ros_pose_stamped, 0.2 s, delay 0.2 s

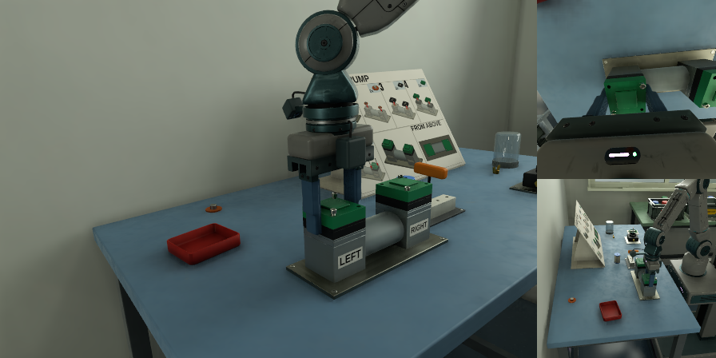R 405 235 83, 0 -1 -100, 2 -100 1, 59. Base. Camera 44 563 275, 82 -51 -26, -55 -83 -6
pose: {position: {x: 0.4052, y: 0.2350, z: 0.0828}, orientation: {x: 1.000, y: 0.009, z: -0.001, w: 0.005}}
gripper: {position: 0.0595}
base: {forward: 0.0000, left: 0.0000, turn_left: 0.000}

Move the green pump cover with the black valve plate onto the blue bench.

pose: {position: {x: 0.4053, y: 0.2352, z: 0.0913}, orientation: {x: 1.000, y: 0.009, z: 0.000, w: 0.005}}
gripper: {position: 0.0495}
